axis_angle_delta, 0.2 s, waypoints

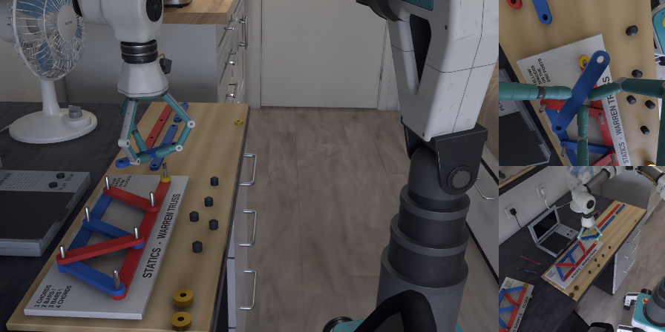R 509 -122 75, -1 0 -100, -49 87 0, 21, tips 0 -21 167, 13 8 167, -12 8 167. Base. Camera 495 778 513, -16 -88 -44, -98 19 0

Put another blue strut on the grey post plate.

position: 3.0 5.3 0.0; rotation: -0.01 -0.06 -1.00 7.5; gripper: 0.6; thumb: 0.0 0.6 -0.3; index: -0.1 -0.4 -0.1; middle: 0.1 -0.5 -0.1
base: 0.0 0.0 0.0
